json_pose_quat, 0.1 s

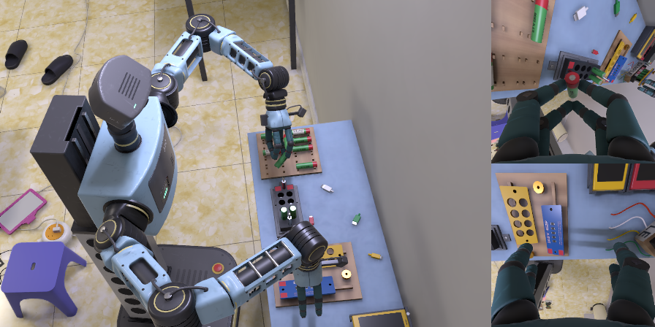R 502 -247 154, 0 0 -100, 19 -98 0, 112, tips 19 -66 131, 19 66 131, -19 66 131, -19 -66 131. L 405 175 126, 10 -61 -78, 45 -67 59, 12, tips 18 13 130, 19 -15 131, -19 -6 130, -19 4 130. Base. Camera 531 -813 1411, -14 59 -80, 99 11 -9
{"right": {"position": [0.502, -0.247, 0.154], "rotation": [0.000, -0.996, -0.094, 0.000], "gripper": 0.112, "thumb": [0.019, -0.066, 0.131], "index": [0.019, 0.066, 0.131], "middle": [-0.019, 0.066, 0.131], "ring": [-0.019, -0.066, 0.131]}, "left": {"position": [0.405, 0.175, 0.126], "rotation": [0.328, 0.914, 0.237, -0.031], "gripper": 0.012, "thumb": [0.018, 0.013, 0.130], "index": [0.019, -0.015, 0.131], "middle": [-0.019, -0.006, 0.130], "ring": [-0.019, 0.004, 0.130]}, "base": [0.000, 0.000, 0.000]}

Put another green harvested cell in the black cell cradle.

{"right": {"position": [0.502, -0.247, 0.155], "rotation": [0.001, -0.996, -0.094, 0.000]}, "left": {"position": [0.402, 0.151, 0.134], "rotation": [0.342, 0.935, 0.076, 0.048], "gripper": 0.000, "thumb": [0.018, -0.004, 0.122], "index": [0.019, 0.012, 0.116], "middle": [-0.019, 0.019, 0.115], "ring": [-0.019, -0.020, 0.115]}}
